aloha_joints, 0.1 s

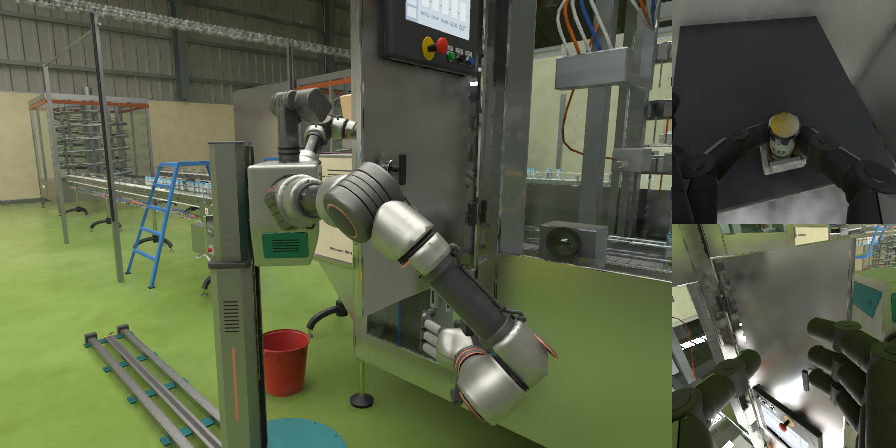R joints -61 112 7 71 -157 -106 136, 382 -488 899, -1 100 1, -100 -1 5, 36, tips 0 -27 145, 23 26 147, 0 26 147, -23 27 147. L joints -10 126 8 110 -114 46 -13, 600 521 1078, 75 35 -56, 42 -91 0, 14, tips 0 16 144, 23 -83 143, 0 -16 146, -23 -86 142. Torso joints 600. Base. Camera 145 -1308 1248, 3 98 -17, 100 -3 -2
[-0.180, 2.200, 0.139, 1.918, -1.989, 0.803, -0.226, 0.11, 0.000, 0.016, 0.144, 0.023, -0.083, 0.143, 0.000, -0.016, 0.146, -0.023, -0.086, 0.142, -1.062, 1.953, 0.122, 1.232, -2.745, -1.851, 2.371, 0.29, 0.000, -0.027, 0.145, 0.023, 0.026, 0.147, 0.000, 0.026, 0.147, -0.023, 0.027, 0.147, 0.600, 0.000, 0.000, 0.000]

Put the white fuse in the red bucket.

[-0.157, 2.208, 0.138, 1.909, -1.954, 0.804, -0.256, 0.00, 0.000, -0.009, 0.131, 0.023, -0.080, 0.144, 0.000, 0.022, 0.122, -0.023, -0.089, 0.140, -1.063, 1.952, 0.122, 1.231, -2.746, -1.852, 2.370, 0.29, 0.000, -0.028, 0.145, 0.023, 0.026, 0.147, 0.000, 0.026, 0.147, -0.023, 0.026, 0.147, 0.600, 0.000, 0.000, 0.000]
